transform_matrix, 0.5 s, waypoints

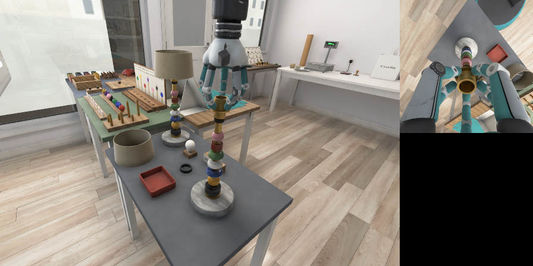R 569 60 368, 0 0 -100, 15 99 0, 43, tips 0 -29 146, 29 -9 146, 18 24 147, -17 24 147, -28 -9 146. Base. Camera 241 -292 528, 53 71 -48, 81 -58 4
matrix: -0.988 0.152 0.000 0.569 0.152 0.988 0.003 0.060 0.001 0.003 -1.000 0.368; gripper: 0.043; thumb: 0.000 -0.029 0.146; index: 0.029 -0.009 0.146; middle: 0.018 0.024 0.147; ring: -0.017 0.024 0.147; little: -0.028 -0.009 0.146
base: 0.000 0.000 0.000

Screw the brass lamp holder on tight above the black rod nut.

matrix: -0.981 0.196 -0.002 0.569 0.196 0.981 0.001 0.061 0.002 0.000 -1.000 0.368; gripper: 0.034; thumb: 0.000 -0.025 0.146; index: 0.025 -0.007 0.146; middle: 0.015 0.020 0.147; ring: -0.014 0.020 0.147; little: -0.024 -0.008 0.146
